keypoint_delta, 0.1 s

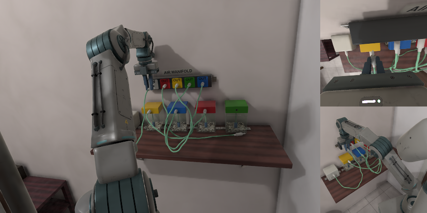R -78 213 902, 2 100 7, 96 0 -27, 13. Camera 459, -4 33 94, 99 12 0

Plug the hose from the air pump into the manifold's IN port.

R503500505513500495488500502
